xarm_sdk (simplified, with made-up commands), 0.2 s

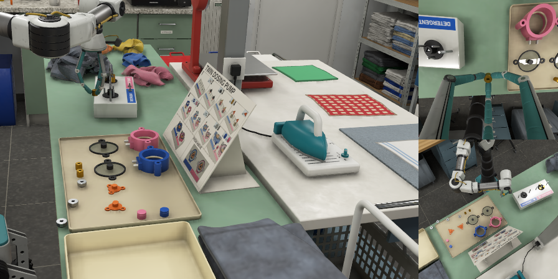R 467 -195 146, 0 0 -100, -65 -76 0, 16, tips 0 -15 199, 12 7 199, -12 7 199. Base. Camera 61 -1924 752, 41 82 -40, 91 -42 7
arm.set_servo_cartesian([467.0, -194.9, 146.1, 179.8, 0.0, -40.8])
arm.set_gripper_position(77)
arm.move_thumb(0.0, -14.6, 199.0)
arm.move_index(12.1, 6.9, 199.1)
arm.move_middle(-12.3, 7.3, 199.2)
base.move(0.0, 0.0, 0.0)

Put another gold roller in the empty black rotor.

arm.set_servo_cartesian([495.4, -131.9, 157.9, 179.8, 0.1, -42.3])
arm.set_gripper_position(4)
arm.move_thumb(0.0, -11.2, 198.1)
arm.move_index(6.9, 3.6, 197.8)
arm.move_middle(-7.8, 4.3, 197.5)
base.move(0.1, 0.1, 0.0)
